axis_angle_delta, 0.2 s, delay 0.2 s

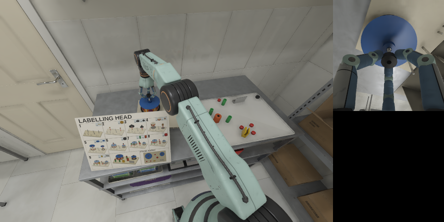R 676 177 993, 0 0 -100, -99 17 0, 25, tips 0 -20 146, 19 11 146, -18 10 146. Base. Head -12 50. Camera 44 194 1565, 63 -14 -76, -21 -98 0

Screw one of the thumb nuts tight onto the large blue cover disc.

position: 0.0 -0.1 -0.6; rotation: 0.44 -0.39 -0.81 0.1; gripper: 1.0; thumb: 0.0 0.7 -0.3; index: -1.0 -0.5 -0.4; middle: 0.9 -0.4 -0.4
base: 0.0 0.0 0.0
